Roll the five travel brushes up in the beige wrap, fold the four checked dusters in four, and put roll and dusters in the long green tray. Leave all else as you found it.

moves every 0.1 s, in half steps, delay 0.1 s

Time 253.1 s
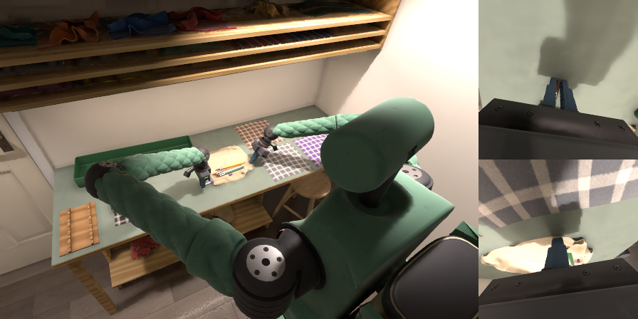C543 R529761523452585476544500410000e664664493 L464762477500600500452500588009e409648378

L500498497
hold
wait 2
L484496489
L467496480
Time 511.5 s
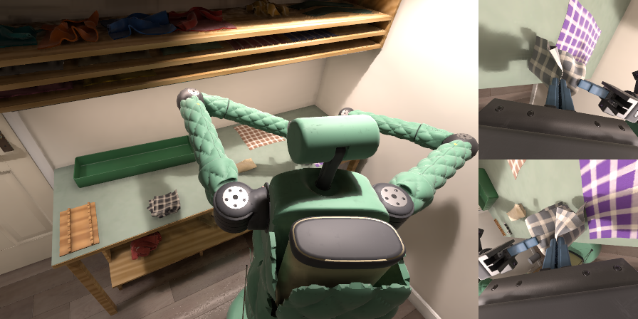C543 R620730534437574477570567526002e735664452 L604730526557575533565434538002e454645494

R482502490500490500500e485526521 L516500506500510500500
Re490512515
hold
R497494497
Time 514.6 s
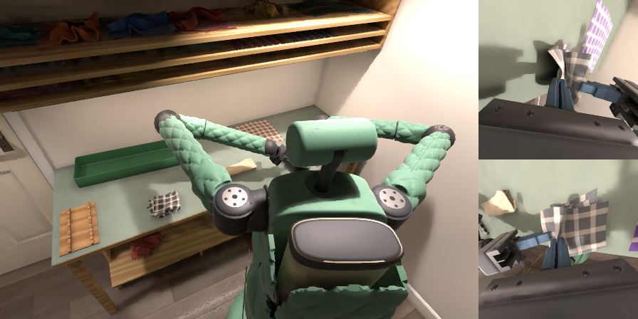C543 R593742520453585478577552537002e723664466 L583748516567567532560425529002e430668483

R475510486504500493500 L475526486
R476510488504500493500e472496526 L476526488503500497500
R478508489502500494500e472492526 L479522487502500494500
R479508487504500495500 L478522486502500494500
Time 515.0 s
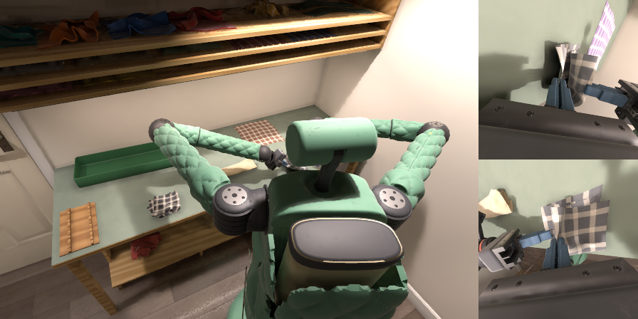C543 R588744518458588480580547538002e719663470 L578755513569564533558423527002e423676478

R481508489504500495500 L481518489
R484506491502500494500 L485516490501500498500
R485502493 L485510493501500498500
R488502492501500498500 L488506492
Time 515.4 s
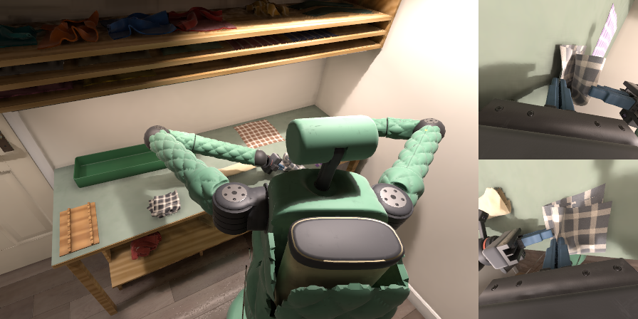C543 R584746516461590481582543539002e715661474 L574759512571562534556421527002e418683474

R492500493501500498500
hold
hold
hold
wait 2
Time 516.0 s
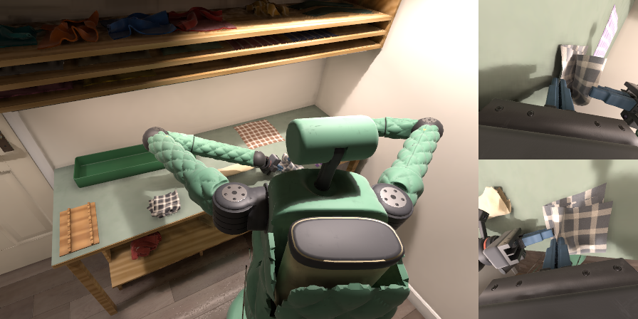C543 R582747516462591482582542539002e714661475 L573760511571562534556421527002e417684472

R500498500
L500496500
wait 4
L498496496500500500506
L497496497500500500510
L497494497
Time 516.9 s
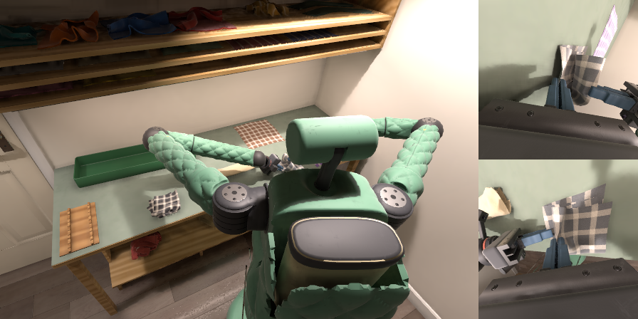C543 R583747516462591482582542539002e714661475 L573759511571562534556421527002e417683472

L495492496500500500505
L488486492
L481480489499500502500
L473474485499500504500
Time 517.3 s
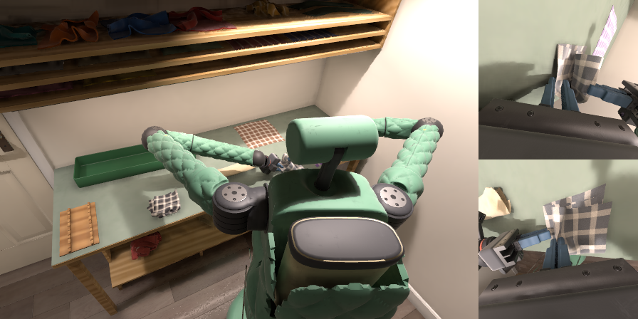C543 R583747516462591482582542539002e714661475 L572758511571562534556421527013e416682471

R500496497501500498500 L466470481498500506505
R500500497506500490500 L457468476495500509500
R497504497510500479500 L448468471494500513503
R490508494512500474500e446466538 L435466468493500515500
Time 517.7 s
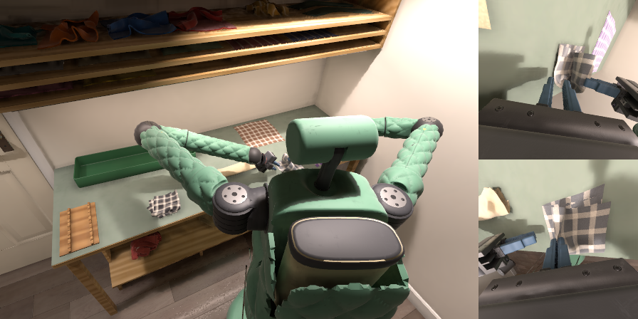C543 R583747516465592484583539539002e713660476 L564752507568566533559425528018e411671468

R484510491513500472500e437462543 L428464464491502516500e479394469
R482512490515500470500 L428466462490502518500e483394467
R485512490515500470500 L435472465491500516504e479428463
R487512491513500472500 L445480472493500515500e477470465
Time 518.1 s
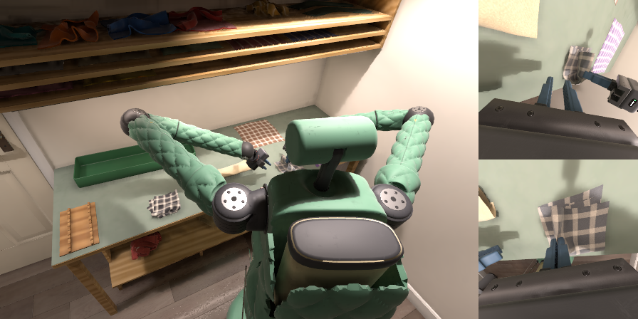C543 R580750515482598491589520542002e701651483 L551746501561574529567432531021e404651460

R488512492512500476500 L454486477494500513500e475494468
R490514494511500478500 L461490477495500512500e477498472
R491514495511500478500 L466492479495500509500e478500473
R492514493511500478500 L469492481495500509500e484500479
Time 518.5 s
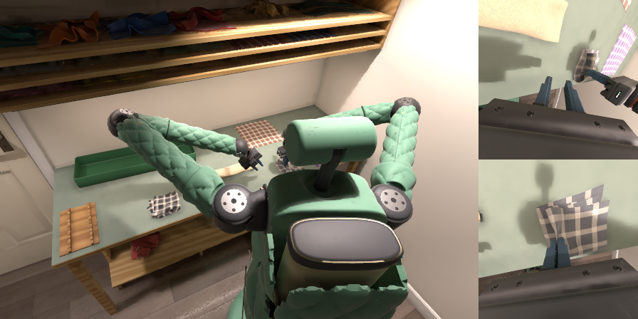C543 R577754513504600502590496543002e687646491 L538742495552581525573442535025e397648451

R492514493511500478500 L470492482495500509504e486506480
R494514495511500478500 L475492484495500509500e486504483
R494512495511500478500 L476494485497502510500
R497510495511500478500 L479496487498500509500
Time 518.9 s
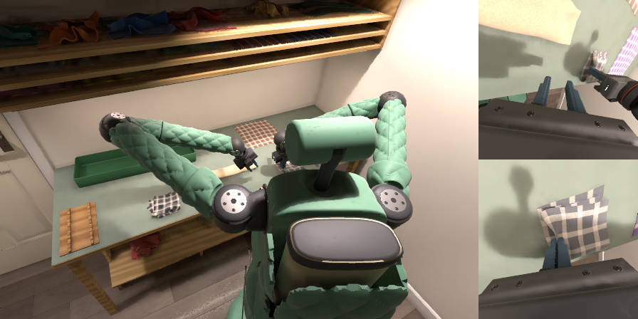C543 R575757512519598509589479542002e673642497 L531741492548585523576447537029e393649444

R498506496510500479500 L484496489496500507500e495508493
R500502497 L491496492
R501500498503500497500
R504498498
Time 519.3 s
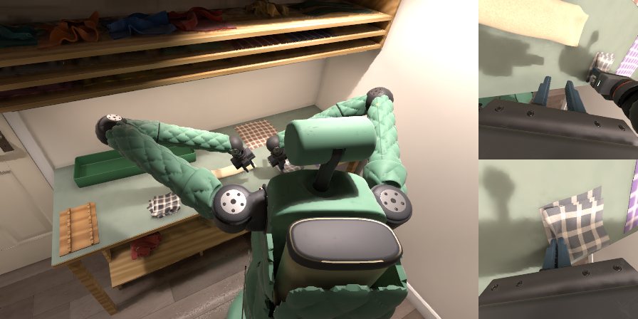C543 R574759512533593516584463540002e662641500 L527740489543588520580453538029e391649442

hold
hold
hold
R500498497500500500506 L497492495496500507503
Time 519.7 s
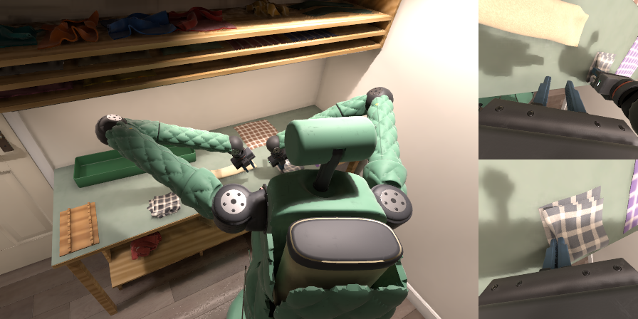C543 R574759512534593516584463539002e662641500 L527740489543588520580453538029e391649442

R500496497500500500510 L492488493494500513504
L494486495493500515500
R500494497500500500503 L495486493493500515500
R497488495499500502500 L497490495495500512500
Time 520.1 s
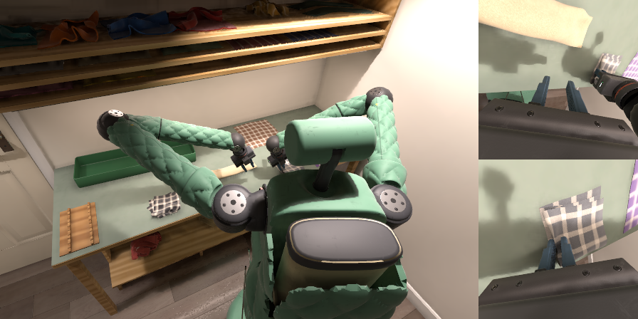C543 R573759512534593516584463539015e662641500 L525738489535592516583462540033e393645443

R494480495498500506500
R492472493496500507500 L500496497500500503500
R492464493495500509506
R495460496494500513500 L503498497
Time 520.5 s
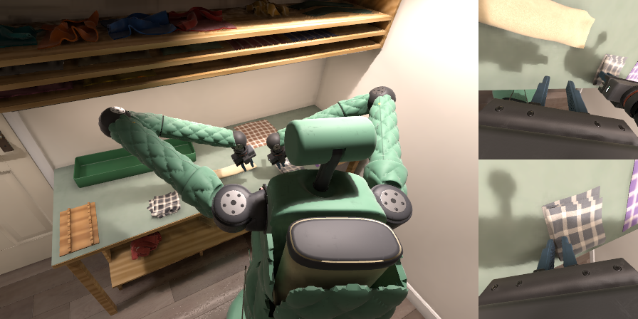C543 R572755511530594514585467540021e664639499 L524738488531594515585466540033e394643445

R504458501492500519504e552496482
R516456506489500525500
R526456509488500526505
R529460509487500528500
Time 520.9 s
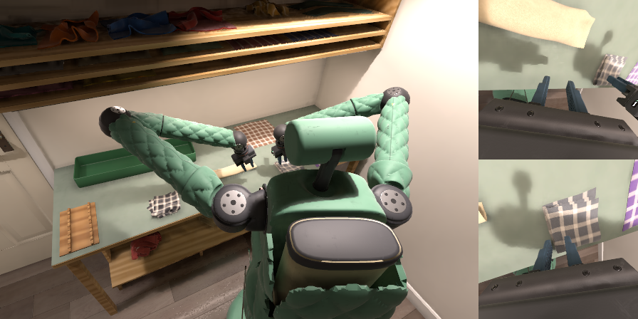C543 R573746512515599507589483542030e676637494 L524738488531594515585466540033e395643445

R523466510488500526500
R513480506491500516500
hold
R501498498
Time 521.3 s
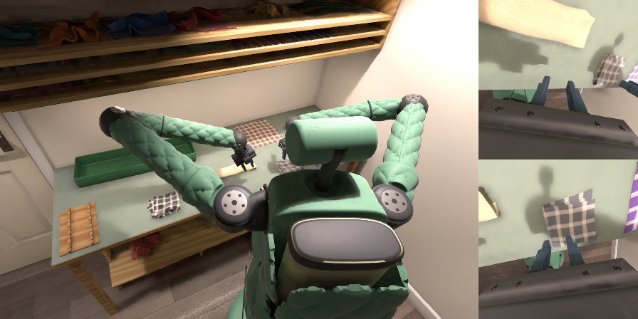C543 R577740514500600500590500543030e692641487 L524738488531594515585466540033e394643445

hold
hold
hold
L504496498
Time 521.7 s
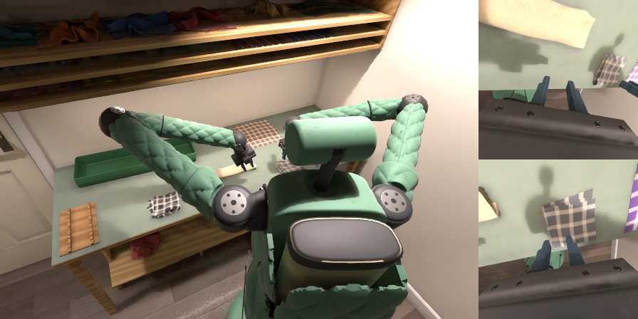C543 R577740514500600500590500543030e693641487 L524738488531594515585466540033e394643445

R505498497 L507496498
hold
hold
hold
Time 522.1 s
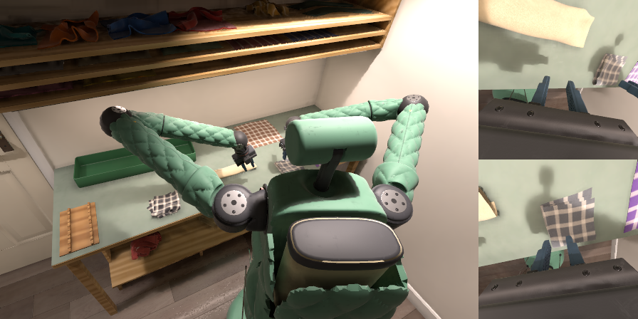C543 R578740513500600500590500543030e693641487 L525738488531594515585466540033e395643446

R500496516500512500500 L501496517494486500500
R500494537500526500500e484504510 L502496538490472502500
R502494547500530500500e484502510 L504496551490468502500
R504494551500530500500e484504510 L505496552490468502500
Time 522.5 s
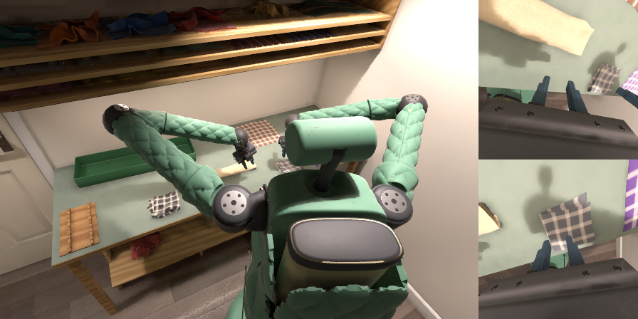C543 R578740519500600500595500531030e692641487 L525738494528595514579469553033e397642448

R503492555500530500500e482506511 L504496554492468503500
R502490557502528501503e482506511 L504494556492470503500
R502490559503528500500 L505494562490470502500
R502492562501530498500 L506494563490468502500e542492544
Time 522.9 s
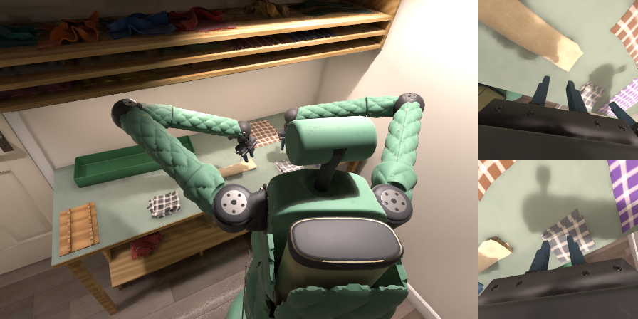C543 R578739531500600500600500509033e690640489 L525737507523596513564475573033e402640455

R503496571500530500500 L510498572489468504500e546488547
R504506483500490500500 L501502511500498500500 B500500500
L501506511 B500500500
B501500501
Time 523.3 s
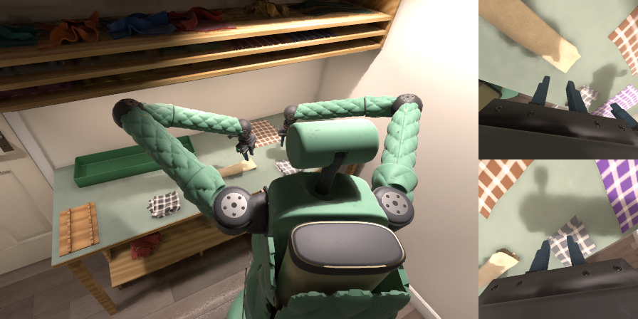C543 R579738534501600500600499504033e687642490 L526736507522597513561476576033e404640456

R497498503 L500512518498500499500 B500500502
hold
L497498485500500500503 B500500499
L501484462
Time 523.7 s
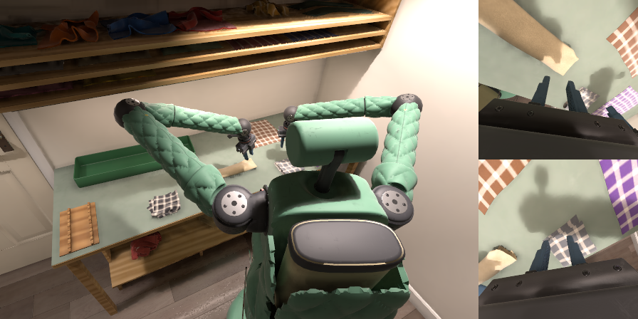C543 R578739536501600500600499505033e688642490 L525738510522597512561476576033e404640457

R502486486502500501500 L508486454
L511492454
L510500458e508500507
L508504462
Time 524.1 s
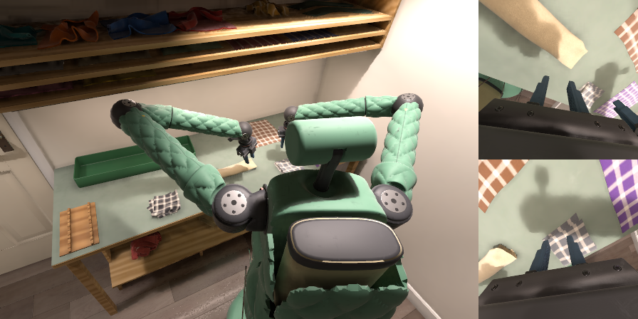C543 R578738534500600500600500505033e689641489 L526736502522597514561475576036e402640454

L509502465
L509500465
L506500471
hold
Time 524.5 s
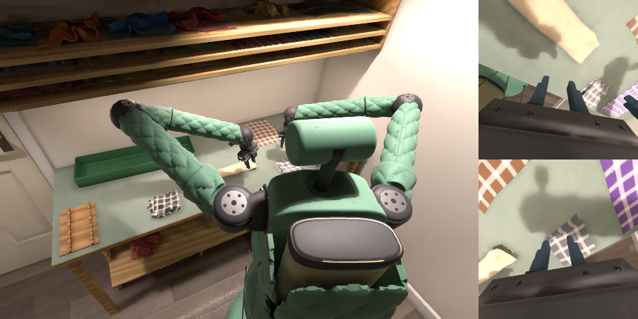C543 R578738534500600500600500505033e689641489 L527737493522597514560475576036e402640453

hold
hold
hold
hold
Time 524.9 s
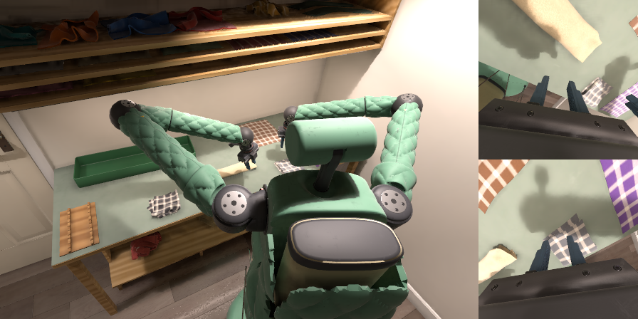C543 R578738534500600500600500505033e689641489 L527737492522597513561476576036e401640453

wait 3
L501496498
hold
Re495514503 Le505506504
R503496497e496518502 Le503510500
Re497520500 Le501516498
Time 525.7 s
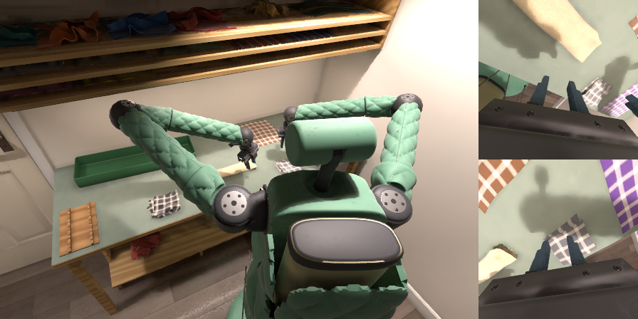C543 R578738534500600500600500505033e689642489 L527737492522597513560476576036e401640453

Re497520500 L501494498e501518498
R501496498e497524500 Le501520498
Re497528500 Le501522496
Re497528497 Le501524496
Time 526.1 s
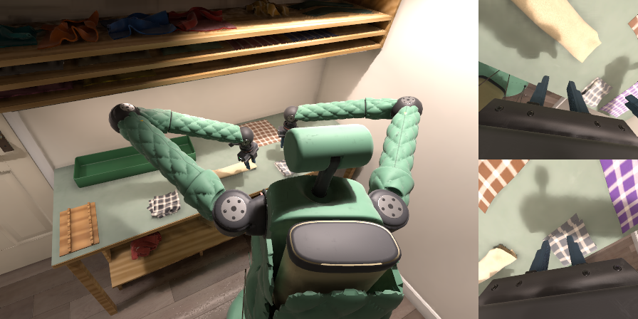C543 R578738534500600500600500505033e689645488 L527737492522597514561475576036e401643451

Re497528497 Le501526496
Re498528499 Le501526496
Re497530500 Le501526496
R501496498e496530499 Le503526497
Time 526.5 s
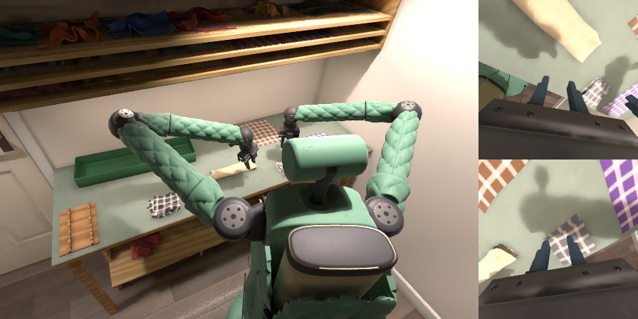C543 R578738534500600500600500505033e690649486 L527737492522597513561476576036e400648448

Re496530499 Le503528497
Re496530499 Le503528497
Re496528499 Le503526497
Re496528499 L503498497e503526497
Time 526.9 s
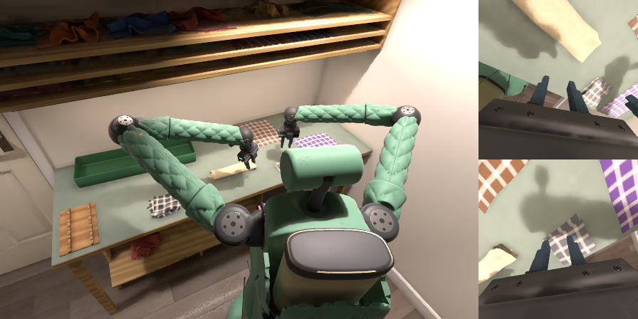C543 R578738534500600500600500505033e691654485 L527737492522597514561475576036e399653446

R501498498e494526500 Le503524500
Re495522503 L501498498e503520503
Re495516503 Le505514504
hold
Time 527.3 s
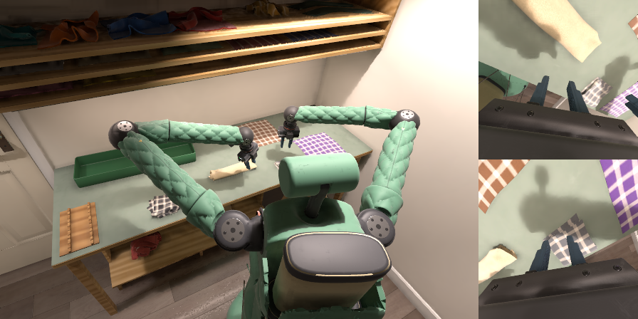C543 R578738534500600500600500505033e691658484 L527737492522597514561476576036e399657444

hold
hold
hold
hold
hold
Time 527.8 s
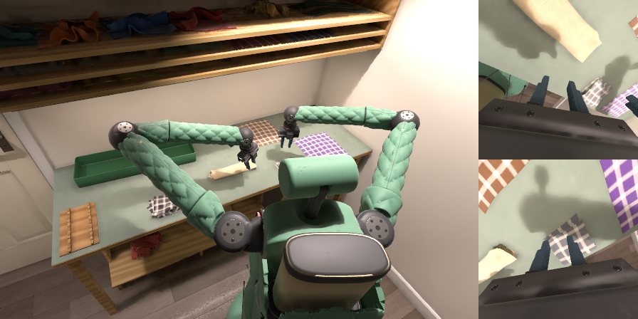C543 R578738534500600500600500505033e691658483 L527737492522597513561476576036e399658444

Le498524509
Le497540513
Le495546515
Le495544515
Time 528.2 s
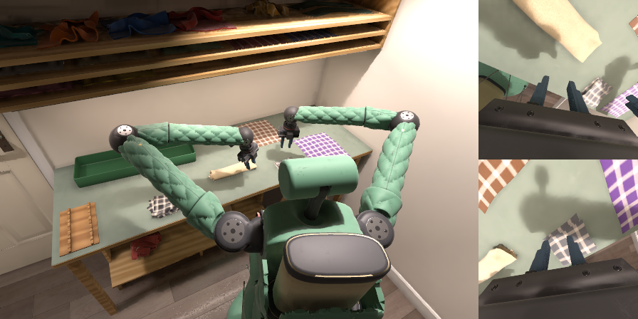C543 R578738534500600500600500505033e691659483 L527737492522597514561476576036e398662444

Le497550516
Le497550516
Le498548514
hold
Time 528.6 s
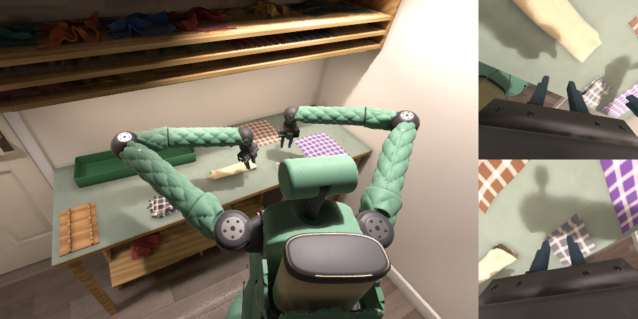C543 R578738534500600500600500505033e691659483 L527737492522597513561476576036e396671446

hold
hold
hold
hold
R498502514500510500503 L502502520499490502500
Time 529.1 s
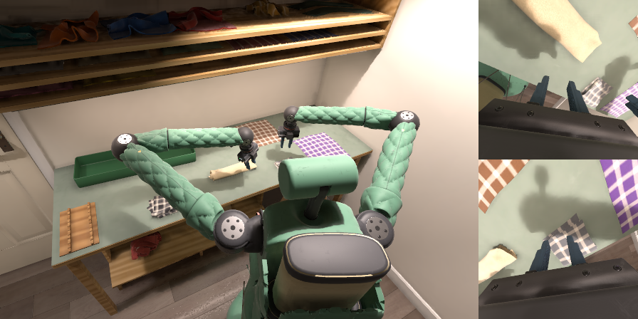C543 R578738534500600500600500505033e691659483 L527737492522597513561476576036e396674446

R494506532500522500500 L502506544496480502500
R492508540500526500500 L503508558495476503500
R492508543500526500500e469510521 L505508562495476503500
R491508548502526501500e466510521 L505508568495476503500
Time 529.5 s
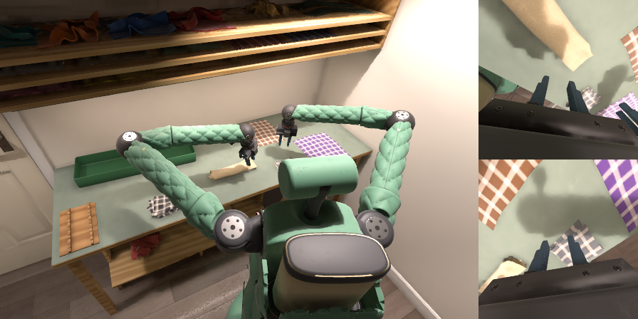C543 R576740540500600500600500492036e688660485 L527739501519597513551479583036e399674451

R488508551502524501500e461514524 L504510572495476503500
R487510555502526501500e457516526 L503510576495476503500
R486510556500526500500 L503510579497476503500
R487510558500524500500 L505512583497476503500
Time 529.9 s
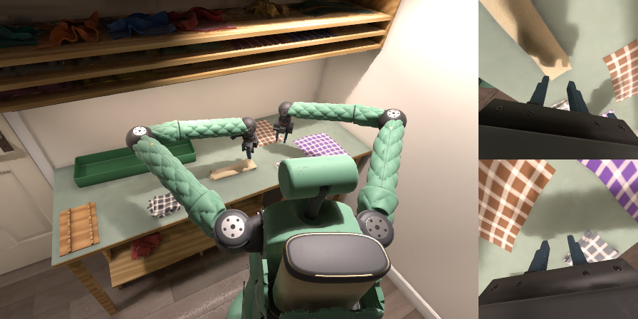C543 R573743554500600500595500469036e681660489 L528742519514598511533485593036e406673459

R486510559503524500500 L505510586496476502500e546506547
R486512562503526500500 L507510587496476502500e551504549
R487510558502524501500 L505510580497476503500
R494504534502514501500e463516518 L501506548
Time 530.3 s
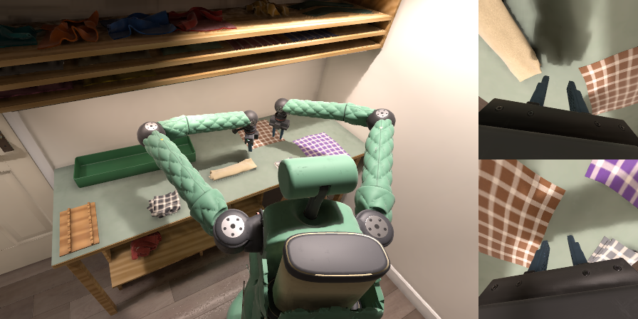C543 R570746568500600500588500452036e672664494 L529745539510599510515489598036e415674468

R498498509 L501498514502496501500
L503494497
hold
R504498498500500500500
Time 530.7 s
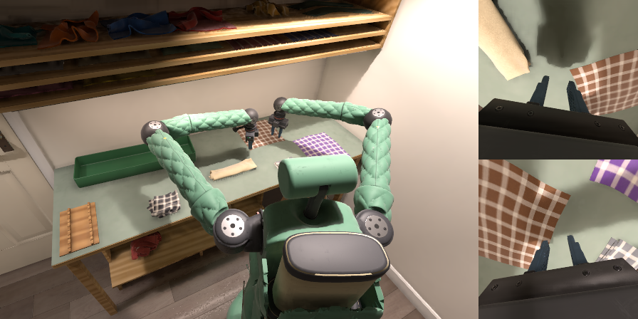C543 R569746570500600500586500449036e669664495 L529746543509599510511489599036e418674471

R503500500
hold
L501498498
hold
hold
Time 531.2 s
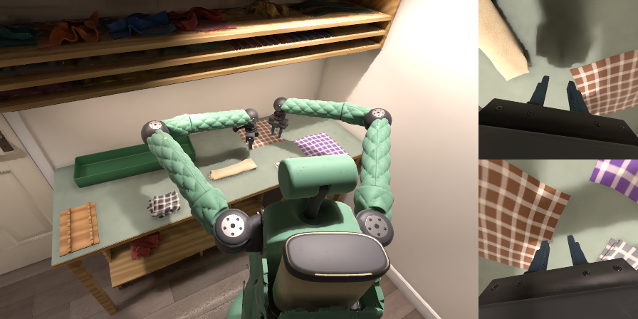C543 R569746571500600500586500449036e669664495 L529746543509599510512489599036e418674471

hold
R495504525500512500500 L503504537496490502500
R489510553500522500500 L504510575495480503500e555510547
R485516564500524500500 L504514590495476503500e562512551
R486512562500526500500 L505512589496474502500e563514549
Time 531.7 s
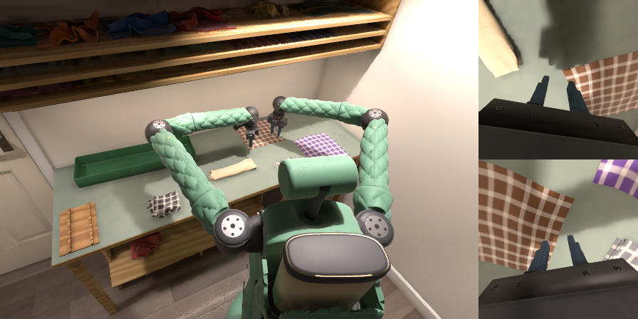C543 R568747576500600500581500442036e664666498 L530747551507599508504491600036e423675475

R486508556502526501500 L506510582496474502500
R486506554503526500500e436532522 L505506578497476503500
R488506551503526500500e435530521 L504508572496476505500
R488506548502524501500e435536521 L502508568496476505500
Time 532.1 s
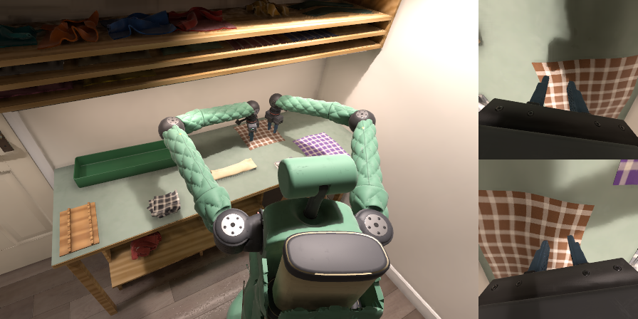C543 R565751590500600499568500427036e653670502 L531751570504600505485495599036e435676483

R491510545500524500500e435540518 L503510564496476502500
R493508542501526498500 L503506558496476502500
R491504535503526500500 L504504551497476503500
R494502529502524501500 L503502542497478503500
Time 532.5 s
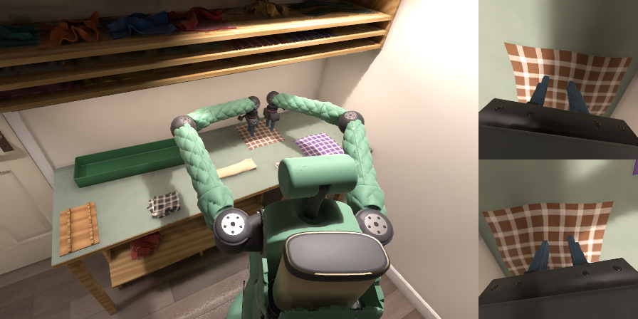C543 R562753601500600499553499415036e643674504 L531753585502600501468499595036e446679490

R497500516 L503500521497486503500
R500498503501504498500 L502498504
hold
hold
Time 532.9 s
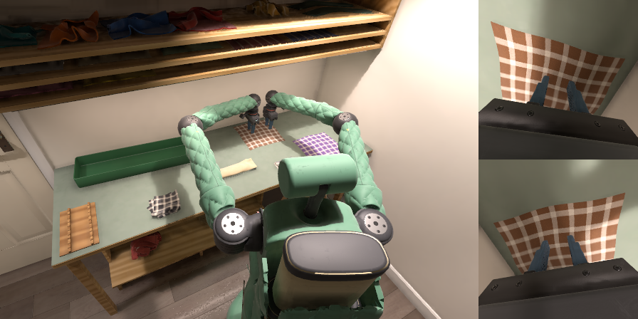C543 R561754605500600500543500410036e638676505 L532754591500600499457501590036e452680493

hold
hold
hold
R500496500
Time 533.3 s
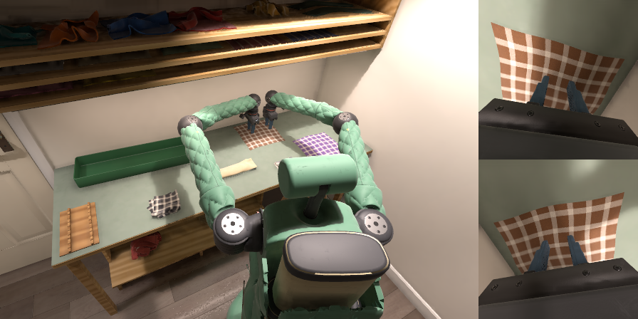C543 R561754605500600500543500410036e638676505 L531754591500600499457501590036e452680493

hold
hold
hold
R503508497 L501508498
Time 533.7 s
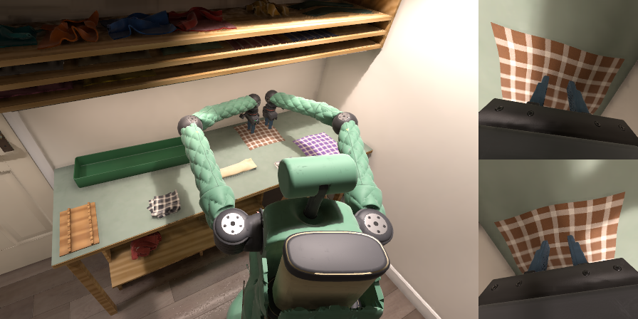C543 R561754605500600500543500410036e638677505 L531754591500600499457500590036e452680493

R503520497 L501518498e519520511
R503526497 L501526498
R503526497 L503524500
R503526497e476534506 L501524498
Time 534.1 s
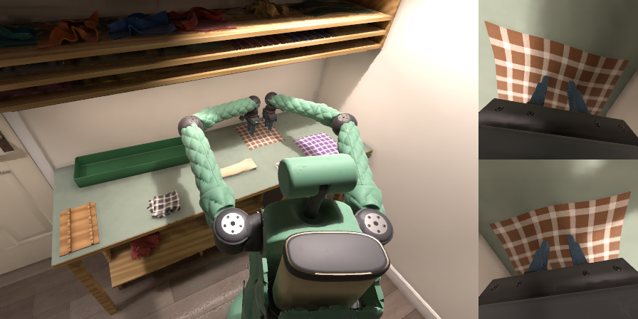C543 R561758605500600500543500410036e638679506 L531758591500600499457501590036e453681493

R503520497e476530506 L501520498
R500508497e478528505 L500510497
hold
hold
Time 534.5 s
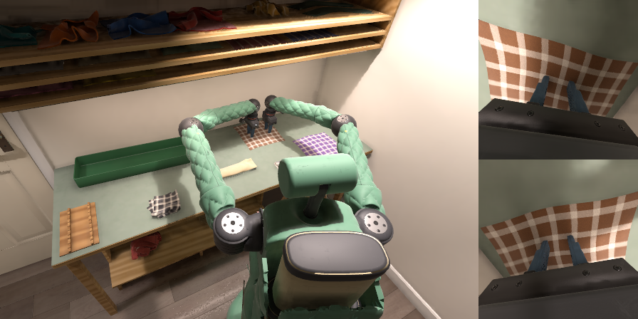C543 R561762605500600500543500410036e638680506 L531762591500600499457500590036e453684494

hold
R503502497499500502494 L501500498500500500494
hold
hold
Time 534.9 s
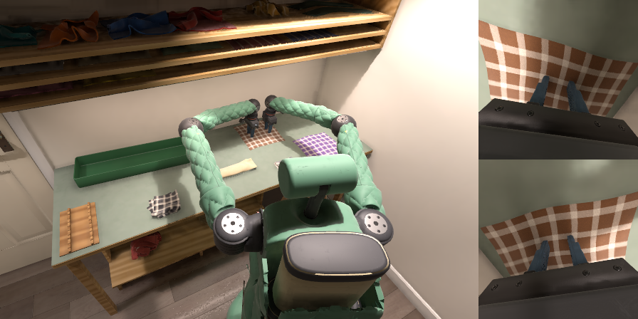C543 R561762605500600500543500410036e638681506 L531763591500600500457500591036e453684494

hold
R500502497500500500497 L503500497500500500497
hold
R501502496500500500497 L501500498500500500497
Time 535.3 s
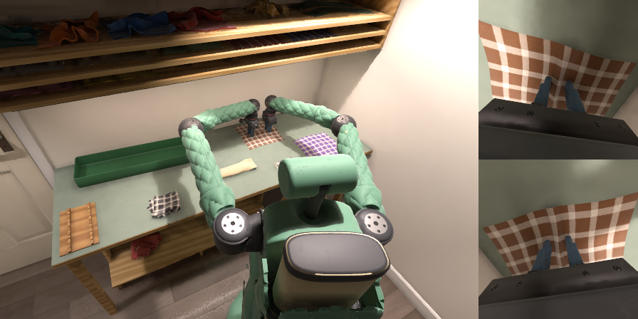C543 R561762605500600500543500410028e638681506 L531763591500600500457500590028e453684494

hold
hold
R501502498500500500497 L501500498500500500497
hold
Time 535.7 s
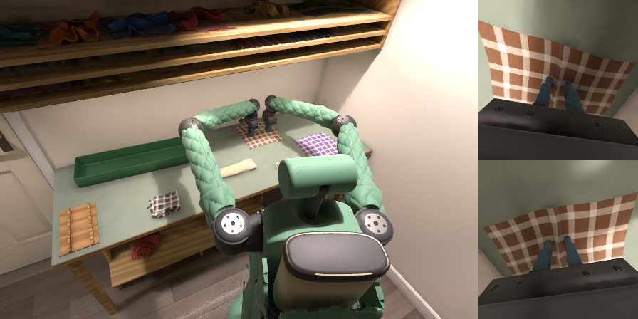C543 R561762605500600500543500410022e638681506 L531763591500600500457500590022e453684494

R503502497500500500497
R503502497500500500490
R503502497500500500497 L503500497500500500496
R501502498500500500505
